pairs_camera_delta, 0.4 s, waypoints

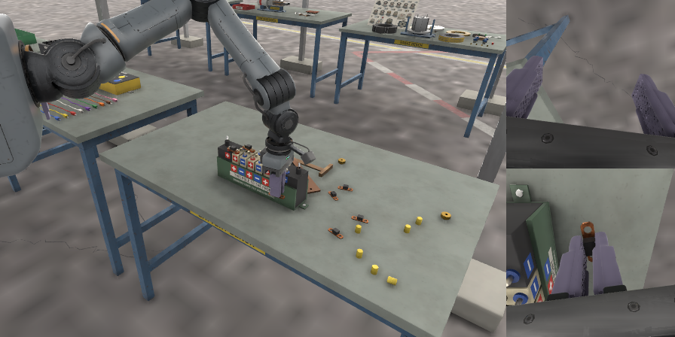R 65 58 990, 0 86 52, -47 46 -76, 12. L -771 -177 1269, -1 85 52, -91 21 -35, 94. Base. Camera 660, 1 -85 -52

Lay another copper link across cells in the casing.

R: position x=-51 y=-96 z=+58 rotation rx=+0.0 ry=+6.3 rz=+4.1 grip=-12 | L: position x=+0 y=+0 z=+0 | base forward=+0 left=+0 turn_left=+0.0
